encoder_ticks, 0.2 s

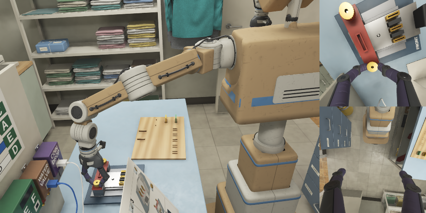R joints 133 -2 -100 84 -84 43 84, 343 -50 393, 0 0 -100, 0 100 0, 126, tips 0 -74 146, 0 74 147. L joints 92 124 -127 53 -59 20 89, -126 731 77, 0 0 -100, -44 -90 0, 19, tips 0 18 145, 0 -18 146. Torso joints 572. Base. Camera -816 527 780, 86 -6 -50, -10 -99 -5
3556,2025,913,3002,1093,2538,3009,126,0,-74,146,0,74,147,3091,3454,604,2648,1371,2276,3062,19,0,18,145,0,-18,146,572,0,0,2048

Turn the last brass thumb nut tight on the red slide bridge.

3556,2027,913,3003,1093,2538,3009,126,0,-74,146,0,74,147,3024,3447,571,2700,1455,2321,2835,4,0,-6,134,0,19,125,572,0,0,2048
